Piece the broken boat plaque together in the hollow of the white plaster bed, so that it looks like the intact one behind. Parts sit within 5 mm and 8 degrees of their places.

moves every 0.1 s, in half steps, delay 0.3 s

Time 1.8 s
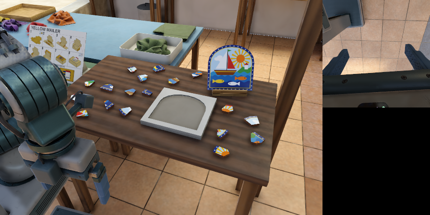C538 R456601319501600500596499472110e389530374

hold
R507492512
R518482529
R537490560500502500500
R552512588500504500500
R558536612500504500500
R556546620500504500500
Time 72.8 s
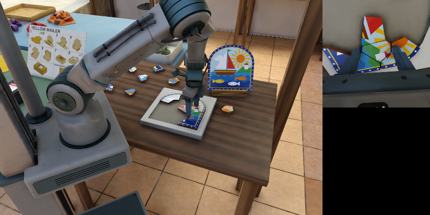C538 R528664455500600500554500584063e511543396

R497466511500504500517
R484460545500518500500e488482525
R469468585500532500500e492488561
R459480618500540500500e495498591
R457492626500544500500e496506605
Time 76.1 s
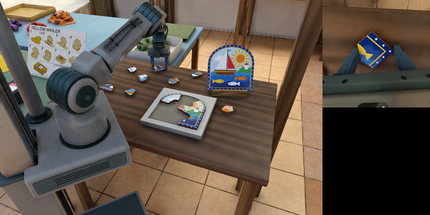C538 R493669556500600500596500473065e485574476

R500470484500510500500
R500454459502526499500
R499452428500548500500e519410447
R497462399500566500500e518400436
R496476388498574501500
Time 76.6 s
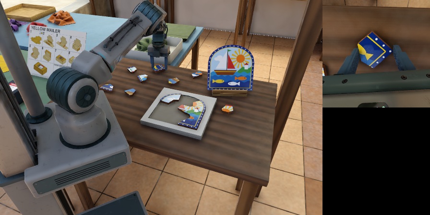C538 R493665554500600500595500469065e486568473

R496486384498578501500
R494490385499578503500
R496490384500578500500
R496492384500578500500
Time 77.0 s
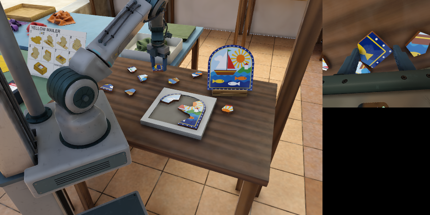C538 R492659534500600501571500430065e487548461

R494492385498578501500
R497494386498578501500
R499494385498578501500
R496494384500578500500
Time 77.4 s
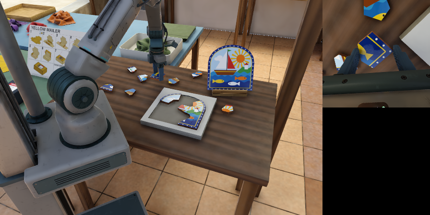C538 R491657511500600501524501403065e482533450

R494494385500578500500
R494494385500576500500e473462455
R497494386498576501500e479466457
R497496386498576501500e480472459
